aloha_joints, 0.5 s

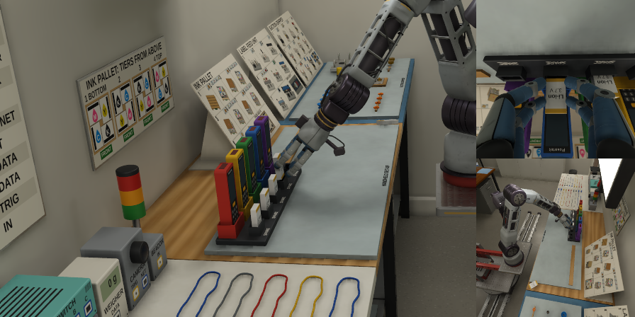R joints -50 17 117 -67 35 13, 790 348 886, 68 -1 -73, 0 100 -1, 28, tips 18 -22 146, 18 22 146, -18 24 147, -18 -24 147. Torso joints 229. Base. Camera 411 1988 1506, 28 -90 -33, -96 -26 -11
[-0.865, 0.300, 2.043, -1.173, 0.609, 0.233, 0.22, 0.018, -0.022, 0.146, 0.018, 0.022, 0.146, -0.018, 0.024, 0.147, -0.018, -0.024, 0.147, 0.229, 0.000, 0.000, 0.000]

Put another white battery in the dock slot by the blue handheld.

[-0.866, 0.323, 2.059, -1.225, 0.595, 0.296, 0.22, 0.018, -0.022, 0.146, 0.018, 0.022, 0.147, -0.018, 0.010, 0.143, -0.018, -0.010, 0.143, 0.229, 0.000, 0.000, 0.000]
